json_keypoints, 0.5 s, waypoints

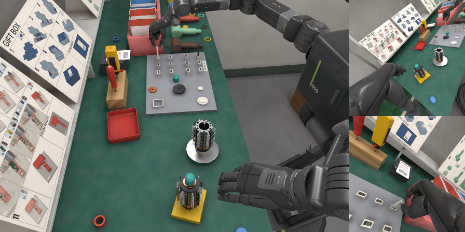R 555 -579 110, 9 -2 -100, 96 -26 9, 3, tips 15 33 124, 16 60 126, 7 43 74, -10 40 66, -21 39 60. L 466 337 334, -11 -14 -98, -80 60 0, 96, tips 15 12 123, 21 -106 124, 4 -106 125, -13 -107 122, -28 -104 102. Base. Camera 654 557 840, -10 -67 -74, -98 18 -3
{"right": {"points": [544.8, -576.4, 229.2, 544.1, -576.2, 108.7, 566.1, -582.2, 110.7], "thumb": [15.1, 33.5, 124.4], "index": [15.6, 59.6, 125.9], "middle": [6.6, 43.0, 73.8], "ring": [-9.7, 39.8, 66.2], "little": [-21.2, 38.8, 59.6]}, "left": {"points": [479.3, 354.1, 451.7, 420.2, 371.6, 333.6, 512.7, 301.7, 333.8], "thumb": [15.1, 12.0, 123.1], "index": [21.1, -105.7, 124.2], "middle": [4.0, -106.2, 125.3], "ring": [-12.5, -106.9, 121.5], "little": [-28.1, -104.4, 102.2]}, "base": [0.0, 0.0, 0.000]}

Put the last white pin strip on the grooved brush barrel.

{"right": {"points": [544.4, -576.6, 220.7, 545.2, -576.8, 100.3, 564.5, -582.0, 102.1], "thumb": [15.1, 42.2, 124.4], "index": [17.3, 50.2, 125.2], "middle": [6.6, 43.1, 73.9], "ring": [-9.8, 39.9, 65.5], "little": [-21.0, 38.7, 59.5]}, "left": {"points": [479.3, 354.0, 451.7, 420.2, 371.7, 333.6, 512.7, 301.7, 333.8]}, "base": [0.1, -0.3, 0.000]}
